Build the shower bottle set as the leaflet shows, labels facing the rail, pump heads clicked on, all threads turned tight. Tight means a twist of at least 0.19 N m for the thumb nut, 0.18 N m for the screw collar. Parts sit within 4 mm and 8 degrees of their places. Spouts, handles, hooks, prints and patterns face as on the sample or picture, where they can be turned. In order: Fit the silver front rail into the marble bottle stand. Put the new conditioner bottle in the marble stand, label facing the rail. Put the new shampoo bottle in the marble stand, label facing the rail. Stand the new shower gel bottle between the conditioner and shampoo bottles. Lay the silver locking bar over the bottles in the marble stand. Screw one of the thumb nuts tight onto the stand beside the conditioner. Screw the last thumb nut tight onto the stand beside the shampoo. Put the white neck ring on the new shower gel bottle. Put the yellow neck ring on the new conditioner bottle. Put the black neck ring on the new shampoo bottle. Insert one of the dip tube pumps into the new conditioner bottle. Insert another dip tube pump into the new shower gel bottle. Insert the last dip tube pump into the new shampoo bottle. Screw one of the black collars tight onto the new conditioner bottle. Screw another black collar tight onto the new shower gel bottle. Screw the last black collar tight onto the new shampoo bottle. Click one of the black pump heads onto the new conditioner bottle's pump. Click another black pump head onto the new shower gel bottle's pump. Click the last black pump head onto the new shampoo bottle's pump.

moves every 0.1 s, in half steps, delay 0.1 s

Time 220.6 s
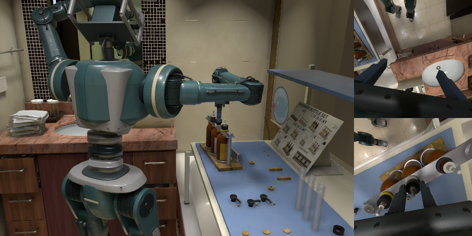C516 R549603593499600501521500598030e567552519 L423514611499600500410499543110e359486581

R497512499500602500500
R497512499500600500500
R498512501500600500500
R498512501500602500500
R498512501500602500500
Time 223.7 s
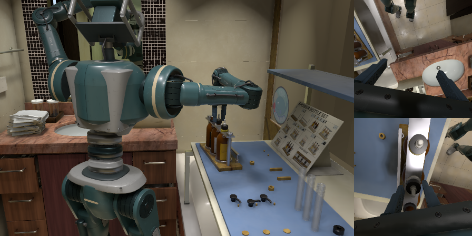C516 R549603593500600498416499446040e567556520 L423514611499600500410499543110e360487581

R500498500503396501500
R500500500503394501500
R500500500501394502500
R500500500500392500500
R498500501500392500500
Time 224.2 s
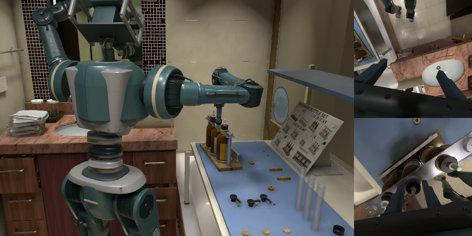C516 R549603593500600500492500400040e567554520 L423514611499600500410499543110e360487581

R500500500500392500500
R500500500500394500500
R500500500500392500500
R500500500500392500500
R500500500500394500500
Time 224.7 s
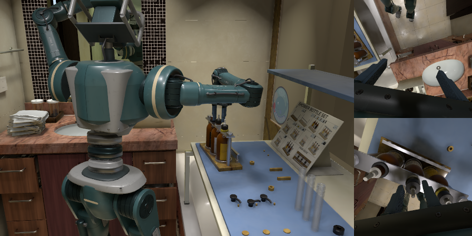C516 R549603593500600499581500442040e567554520 L423514611499600500410499543110e360487581

R500500500500392500500
R500500500500392500500e501494497
R500500500500394500500
R500502500500392500500
R500502500500394500500
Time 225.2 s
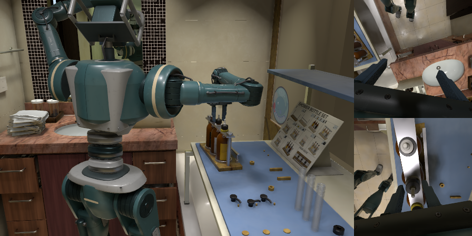C516 R549602593500600500592500539040e567553520 L423514611499600500410499543110e360486581

R500500500498392501500
R500500500498392501500
R500500500500392500500
R500500500500394500500
R500500500500394500500e502488499
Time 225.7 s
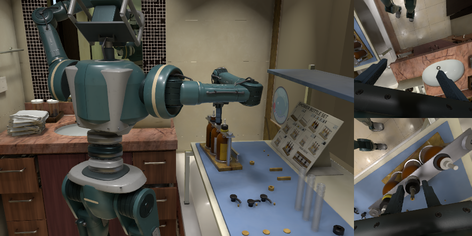C516 R549603593500600500514500599040e567553520 L423514611499600500410499543110e360486581

R500500500500392500500
R500498500500392500500
R500500500500392500500
R500500500500392500500
R500500500500394500500
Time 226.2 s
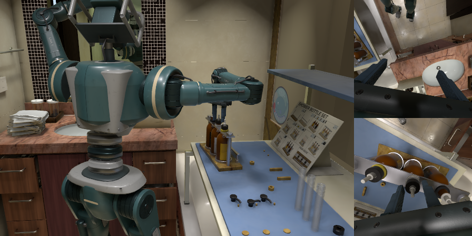C516 R549603593500600500423500564040e567551519 L423514611499600500410499543110e360487581

R500500500500400500500
R500500500500438500500
hold
hold
R500500500500500500500
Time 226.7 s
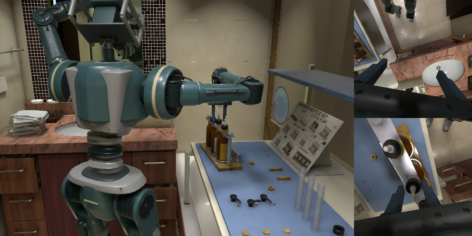C516 R549603593500600500400500501040e567551519 L423514611499600500410499543110e360487581

hold
R500500500500500500482
hold
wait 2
R500502500500502500500
R500508500500516500500
